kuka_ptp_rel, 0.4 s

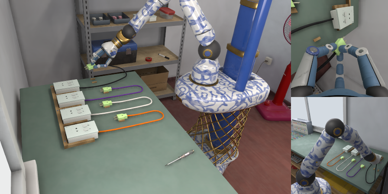R joints 45 28 13 114 -74 -22 86, 603 -232 105, 79 0 -62, 47 -64 60, 9, tips 0 -16 146, 5 3 143, -13 9 146. Torso joints 429. Base. Camera 861 966 686, -36 -76 -54, -92 40 5

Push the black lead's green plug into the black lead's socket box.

PTP_REL {A1 -9.98, A2 1.71, A3 -5.88, A4 -10.64, A5 -35.11, A6 2.95, A7 3.16}
GRIP(0.0)
SET_thumb({thumb_x 0.0, thumb_y 3.0, thumb_z -2.1})
SET_index({index_x -4.1, index_y -3.0, index_z -2.8})
SET_middle({middle_x 4.6, middle_y -2.9, middle_z -2.5})
